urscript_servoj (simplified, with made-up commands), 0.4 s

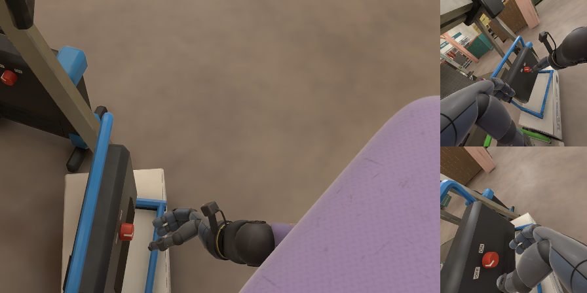R joints 23 -4 -33 77 -33 -33 150, 584 5 403, 60 73 -32, 45 -64 -62, 51, tips 17 7 106, 26 74 107, 7 74 107. L joints -1 14 -35 142 -25 -83 32, 390 135 529, 0 0 -100, -100 0 0, 83, tips 17 11 104, 26 -92 107, 7 -92 107. Torso joints 60. Camera 208 322 1538, 31 -40 -86, -76 -65 2
right: servoj([0.4008, -0.0780, -0.5823, 1.3401, -0.5764, -0.5715, 2.6196])
right: rq_move(98)
right: set_thumb([0.017, 0.007, 0.106])
right: set_index([0.026, 0.074, 0.107])
right: set_middle([0.007, 0.074, 0.107])
left: servoj([-0.0169, 0.2359, -0.6072, 2.4724, -0.4276, -1.4459, 0.5608])
left: rq_move(0)
left: set_thumb([0.017, 0.011, 0.104])
left: set_index([0.026, -0.092, 0.107])
left: set_middle([0.007, -0.092, 0.107])
set_torso([0.060])

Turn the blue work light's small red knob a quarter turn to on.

right: servoj([0.4413, -0.0678, -0.6187, 1.3131, -0.5754, -0.5888, 2.6651])
right: rq_move(127)
right: set_thumb([0.017, 0.012, 0.106])
right: set_index([0.026, 0.069, 0.107])
right: set_middle([0.007, 0.069, 0.107])
